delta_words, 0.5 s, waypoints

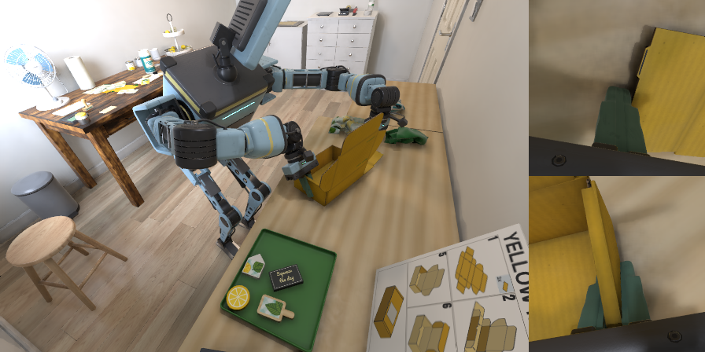R 115 569 558, 36 83 -43, -77 0 -64, 9. L 389 581 808, -7 100 -7, -76 -10 -65, 0. Base. Camera 594, -5 66 75, 100 7 0

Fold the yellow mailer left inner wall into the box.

R right 1 down 6 near 1 tipnear 1 tipright 1 close 9 L left 11 up 27 near 10 tipnear 10 tipleft 13 open 1 B500500500
